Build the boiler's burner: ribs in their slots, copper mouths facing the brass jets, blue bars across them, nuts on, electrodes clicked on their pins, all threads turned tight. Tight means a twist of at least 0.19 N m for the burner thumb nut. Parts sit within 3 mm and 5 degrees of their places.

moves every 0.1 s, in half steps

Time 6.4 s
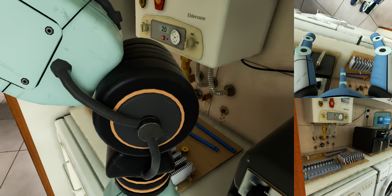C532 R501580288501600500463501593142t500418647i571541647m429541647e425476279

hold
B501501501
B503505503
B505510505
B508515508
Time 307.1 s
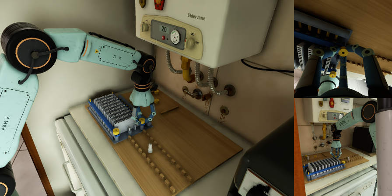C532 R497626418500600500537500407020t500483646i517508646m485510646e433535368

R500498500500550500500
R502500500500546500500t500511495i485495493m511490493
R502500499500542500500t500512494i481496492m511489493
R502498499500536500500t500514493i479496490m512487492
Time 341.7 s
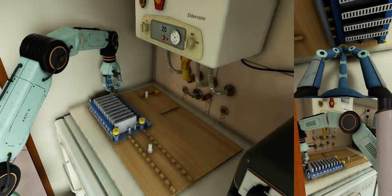C532 R458622475501600498400501509005t500490646i509506646m492505646e426549397

R500512498499610498500m498500501
R500512498499614498500
R500512498499614498500
R500512500499612498500i501499501
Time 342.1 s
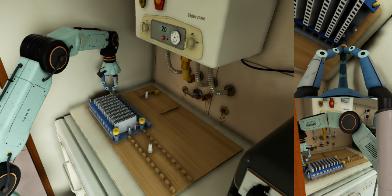C532 R458622475501600498447503584004t500490646i509505646m492505646e427549397

R500512500499612496500
R500512500499612496500
R500512498499600498500m497500502
R500512498498564500500t500499501
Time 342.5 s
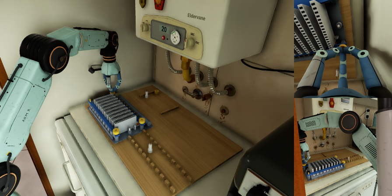C532 R458622475501600497518502598004t500490646i508505646m491505646e426549397

hold
Ri502500502
hold
R500510500
R500500498i503501501
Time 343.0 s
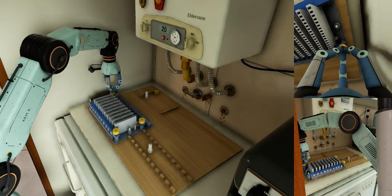C532 R458622475501600497522502598004t500490647i508505646m491505646e427549397

R500492498500492500500
R500490500500452502500
R498494500499412504500i500500499m501500500
R500500500499394504500t500500499i499500499m502500499
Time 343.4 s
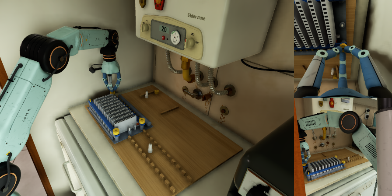C532 R458620475501600497498503600008t500489647i511506647m489505648e426549397

R500500500499392504500
R500500500499392504500
R500500500499392504500
R500500500501390504500
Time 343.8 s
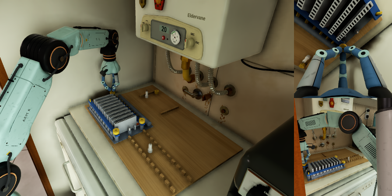C532 R458620475501600496426503567006t500489646i510505646m491505647e427549397

R500500500501390504500
R500500500500390502500
R500500500500390502500
R500500500499392504500
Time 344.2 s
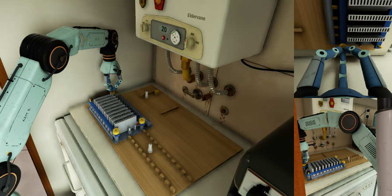C532 R458620475501600497400501491006t500489646i510506646m491505647e426549397

R500502500499402504500
R500514500500440502500
R500522500500488500500
R500516500500546498500
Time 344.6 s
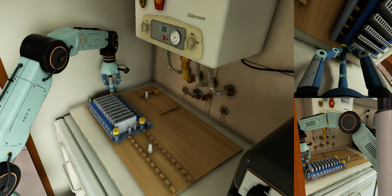C532 R458622475501600497419499441005t500489646i510506646m491505646e426549397

R502512500500590498500
R502512499499608498500t500500501m499500501
R502512499499612498500
R500512498499614496500m498500501
